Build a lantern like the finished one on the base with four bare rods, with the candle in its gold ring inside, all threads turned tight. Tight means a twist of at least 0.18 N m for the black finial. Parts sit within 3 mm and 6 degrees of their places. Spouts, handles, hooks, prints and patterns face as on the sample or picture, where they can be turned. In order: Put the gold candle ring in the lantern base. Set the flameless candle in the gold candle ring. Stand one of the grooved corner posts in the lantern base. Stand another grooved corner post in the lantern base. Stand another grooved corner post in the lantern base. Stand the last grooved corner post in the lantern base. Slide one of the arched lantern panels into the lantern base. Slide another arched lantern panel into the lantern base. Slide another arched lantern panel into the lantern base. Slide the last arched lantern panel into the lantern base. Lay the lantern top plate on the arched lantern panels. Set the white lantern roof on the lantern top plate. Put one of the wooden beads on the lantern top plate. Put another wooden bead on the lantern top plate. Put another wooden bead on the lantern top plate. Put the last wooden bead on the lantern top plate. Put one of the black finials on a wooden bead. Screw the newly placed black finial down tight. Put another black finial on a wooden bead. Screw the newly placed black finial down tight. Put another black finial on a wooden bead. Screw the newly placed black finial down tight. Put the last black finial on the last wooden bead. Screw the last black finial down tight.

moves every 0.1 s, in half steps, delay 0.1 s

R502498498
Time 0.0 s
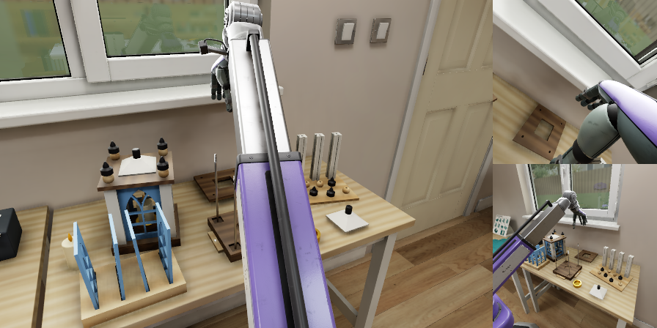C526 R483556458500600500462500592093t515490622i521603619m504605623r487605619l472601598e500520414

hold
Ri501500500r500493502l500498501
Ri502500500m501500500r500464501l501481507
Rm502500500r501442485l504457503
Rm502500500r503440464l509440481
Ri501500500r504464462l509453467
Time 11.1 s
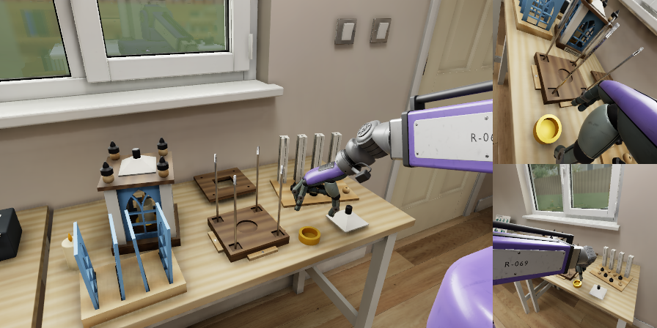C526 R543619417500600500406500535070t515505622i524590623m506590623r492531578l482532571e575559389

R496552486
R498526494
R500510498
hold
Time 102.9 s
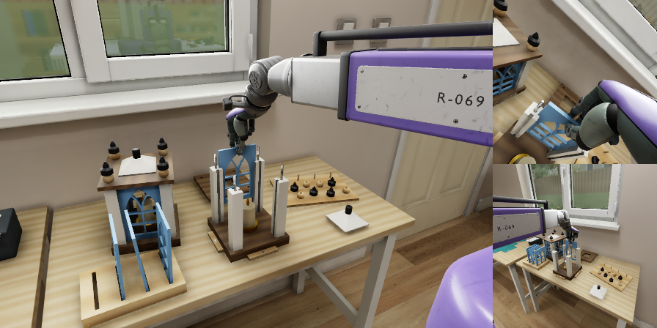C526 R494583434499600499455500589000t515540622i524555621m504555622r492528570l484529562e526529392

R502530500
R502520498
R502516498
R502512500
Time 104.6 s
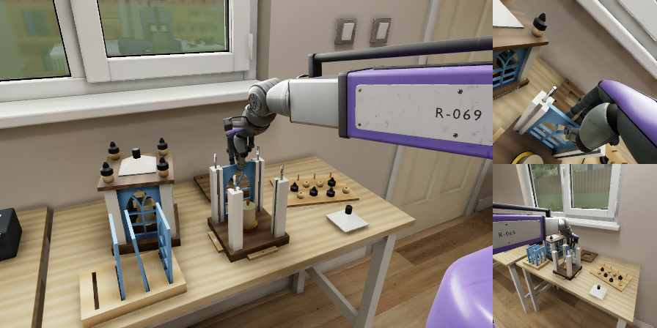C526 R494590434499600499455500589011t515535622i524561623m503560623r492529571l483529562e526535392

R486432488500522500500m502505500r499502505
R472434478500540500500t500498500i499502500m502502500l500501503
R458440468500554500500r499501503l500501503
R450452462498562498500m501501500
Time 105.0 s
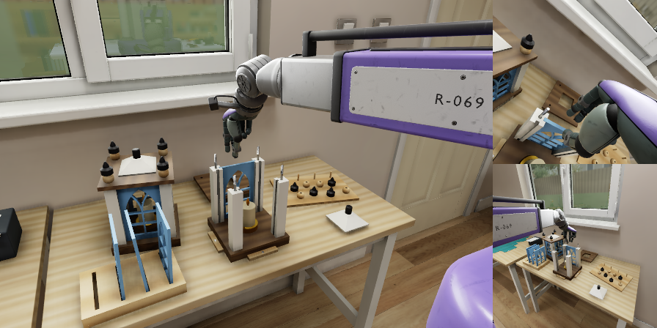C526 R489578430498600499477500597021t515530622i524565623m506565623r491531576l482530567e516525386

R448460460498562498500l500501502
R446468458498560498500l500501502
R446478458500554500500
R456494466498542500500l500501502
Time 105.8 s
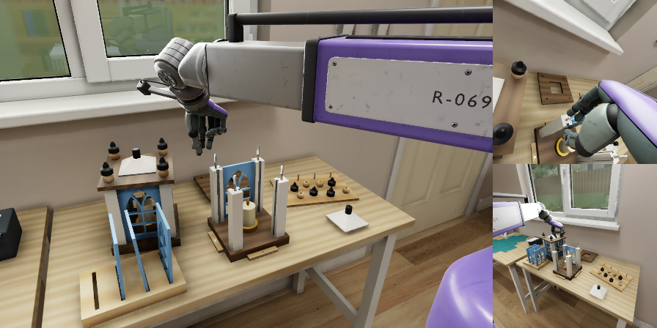C526 R474573419498600498531502595021t515530622i523565623m506566623r491531578l482532570e490521377

R504498500500500500500
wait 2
B498503500
B492511500
B484521500
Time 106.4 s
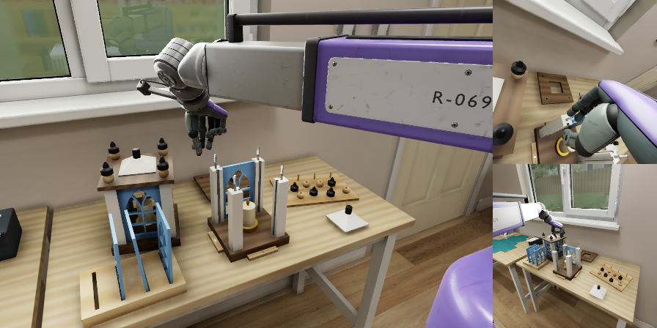C526 R474573419498600498531502595021t515530622i523565623m506566623r491531578l482532570e489521375

B477531500
B471538500
B469541500
R500498498 B470539500
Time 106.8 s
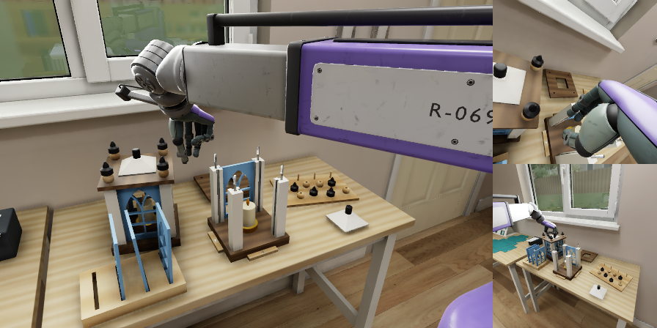C526 R465573403499600498531502595021t515530622i523565623m506566623r491531578l482532570e479521359

B474535500
B479528500
B487517500
hold
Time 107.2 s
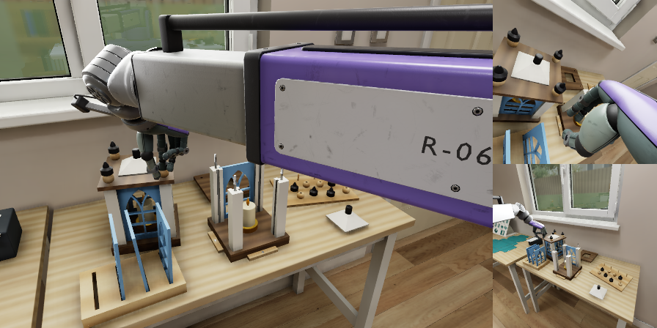C526 R456573389499600499531502595021t515530622i523565623m506566623r491531578l482532570e473521348

hold
hold
hold
hold
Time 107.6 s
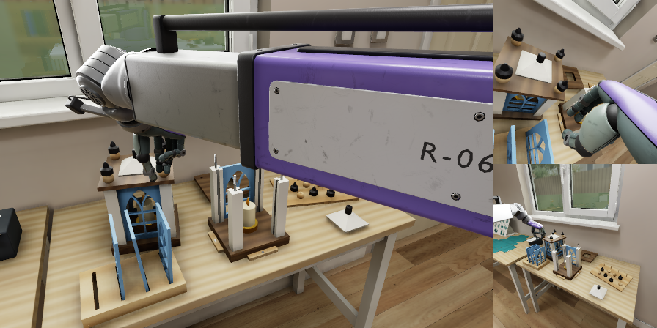C526 R456573388498600498531502595021t515530622i523565623m506566623r491531578l482532570e472521346

hold
hold
R490504490500510500500
R476512480500520500500
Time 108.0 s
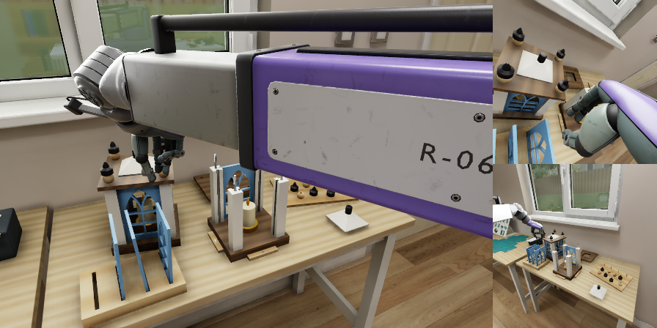C526 R456573388499600498531502595021t515530622i523565623m506566623r491531578l482532570e471521346

R460520468498536500500
R452526464498550500500
R448532460498560500500
R450536462498564500500
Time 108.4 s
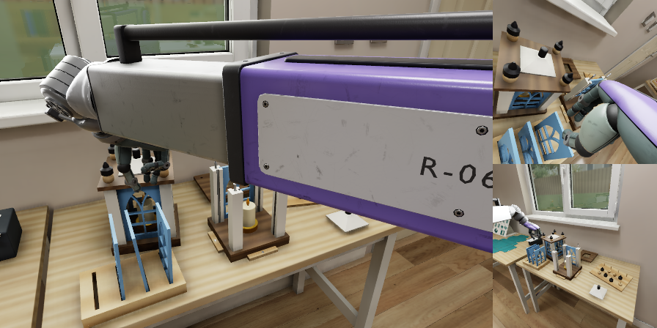C526 R447578382498600498556503583021t515530622i523565623m506566623r491531578l482532570e455526344

R452538462498562502500
R456540466498556502500
R468542474498544502500
R480538484498532500500
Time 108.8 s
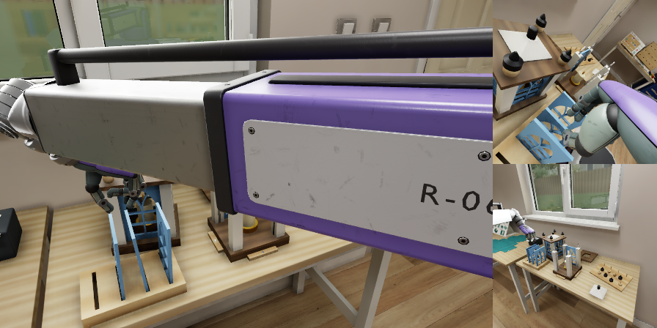C526 R437586375496600499584504554021t515530622i523565623m506566623r491531578l482532570e439533345

R492522492
R498506496498506500500
hold
hold
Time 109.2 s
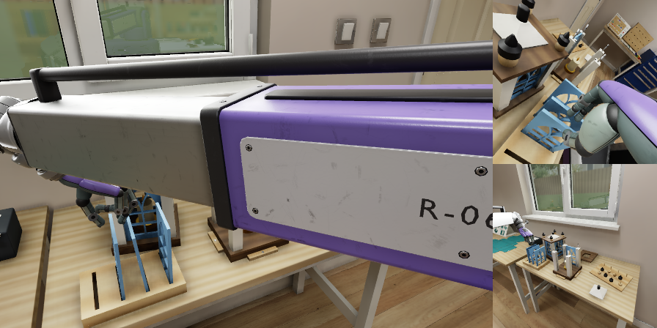C526 R435590373496600498589504544021t515530622i523565623m506566623r491531578l482532570e436535346

hold
R502512500
R502524500
R502532500
R502530500
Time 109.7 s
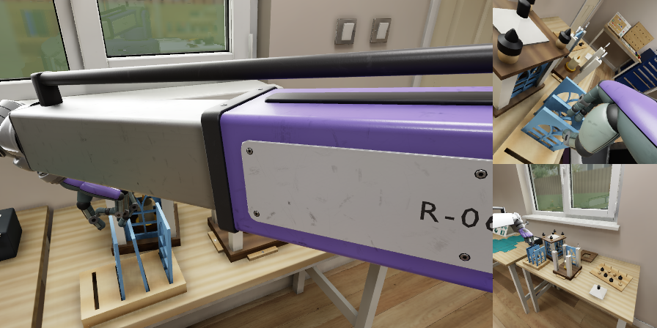C526 R435593373496600498589504545021t515530622i523565623m506566623r491531578l482532570e436539346

R502520500
hold
hold
hold
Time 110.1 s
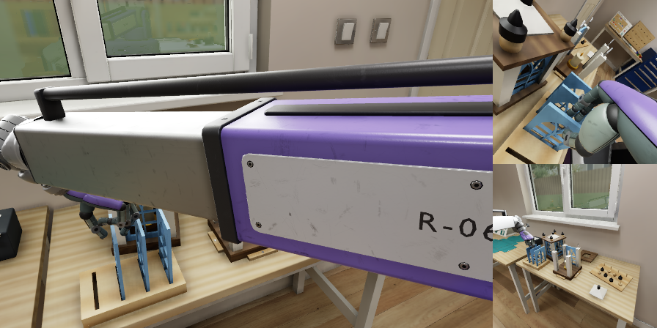C526 R435597373496600498589504545021t515530622i523565623m506566623r491531578l482532570e436541346

Rt500503500i500497500m500498500
Rt500505500i500495499m500496500
Ri500495499m500496500
Rt500504500i500496499m500496500
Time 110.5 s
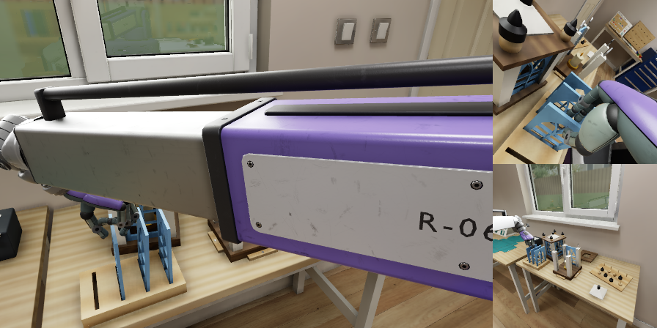C526 R435597373496600498589504545014t515533622i523561622m506563623r491531578l482532570e436541346

Rt500504500i500499500m500496500
Rm500496500
Rt500504500m500496500
Rt500504500i500499500m500496500
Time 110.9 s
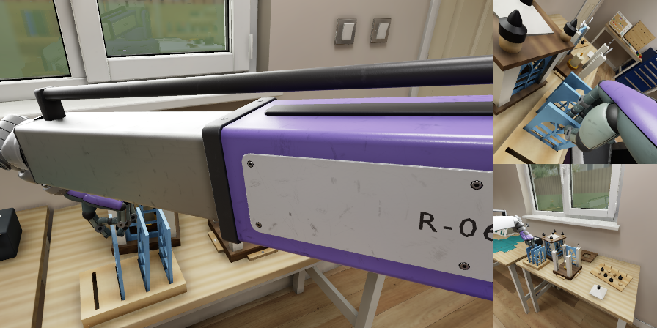C526 R435597373496600498589504545007t515537622i523560622m506558623r491531578l482532570e436541346

Rt500504500m500495500
Rt500499500m500501500
Ri500496499
hold
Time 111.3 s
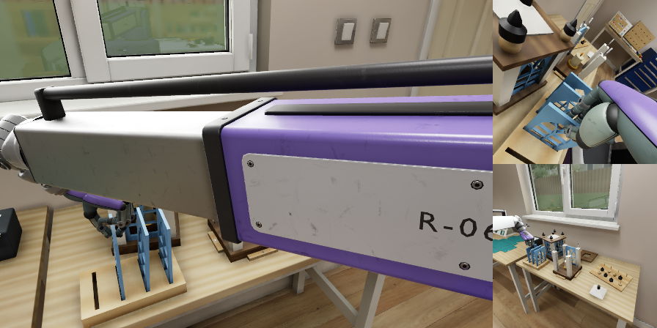C526 R435597373496600498589504545006t515538622i523559622m506557623r491531578l482532570e436541346

Ri500496499
Rt501505498i500501500m500498499
Rt502515494i499496499m500493497r500499497l501500498
Rt503523490i498491497m499489495r501499496l502499496
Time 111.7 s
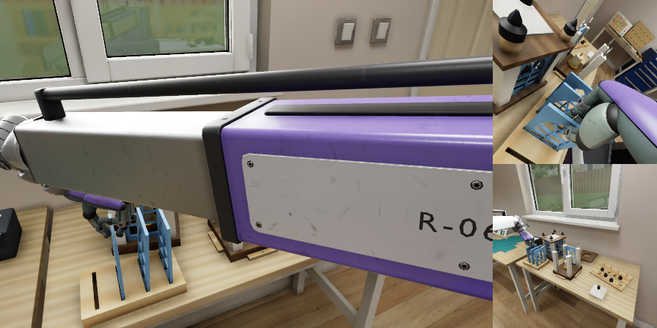C526 R435597373496600498589504545004t515538622i524557622m506557623r491531578l482532570e436541346

Rt503523489i497487496m499488494r501499496
Rm499488494r500499496l502500496
Rr500499496l501499496
Rr500499496l501499496
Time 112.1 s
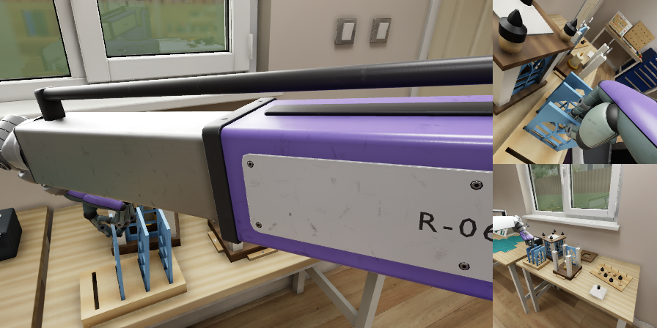C526 R435597373496600498589504545000t515540621i522556621m506556622r492530574l483531565e436541346

Ri499489496r500499496l501499496
R502496500r500499496
R502482500r500499496l500500498
R504464500r500499496
